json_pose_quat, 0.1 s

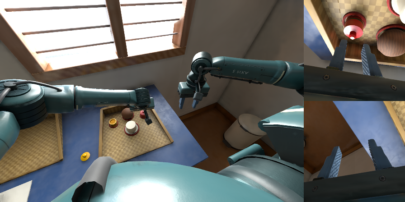R 372 -313 152, -1 0 -100, 30 95 0, 51. L 500 -127 73, 49 -11 -86, 21 98 0, 28. Base. Camera 105 -30 539, 65 -26 -71, -37 -93 0
{"right": {"position": [0.372, -0.313, 0.152], "rotation": [0.003, -0.151, -0.989, -0.001], "gripper": 0.051}, "left": {"position": [0.500, -0.127, 0.073], "rotation": [0.260, 0.102, 0.960, -0.029], "gripper": 0.028}, "base": [0.000, 0.000, 0.000]}

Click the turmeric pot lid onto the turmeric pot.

{"right": {"position": [0.372, -0.272, 0.146], "rotation": [-0.006, -0.103, -0.995, 0.001]}, "left": {"position": [0.499, -0.088, 0.102], "rotation": [0.239, 0.082, 0.967, -0.022]}}
